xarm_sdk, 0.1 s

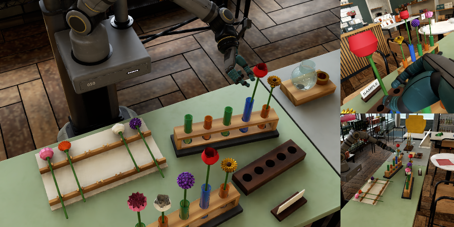R 524 362 232, 76 43 -49, 51 -86 2, 8, tips 13 25 104, 13 54 105, 6 37 61. Base. Camera 1240 -207 1102, -60 26 -75, 40 92 0
arm.set_servo_cartesian([524.2, 362.1, 231.9, 177.2, -60.5, 32.9])
arm.set_gripper_position(88)
arm.move_thumb(13.0, 24.8, 104.1)
arm.move_index(12.7, 54.5, 105.1)
arm.move_middle(5.5, 37.0, 61.5)
base.move(0.0, 0.0, 0.0)

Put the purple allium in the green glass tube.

arm.set_servo_cartesian([507.6, 341.3, 235.2, 170.0, -60.0, 42.7])
arm.move_thumb(13.0, 24.9, 104.6)
arm.move_index(13.1, 54.1, 105.6)
arm.move_middle(5.5, 37.1, 61.8)
base.move(0.0, -0.1, 0.0)
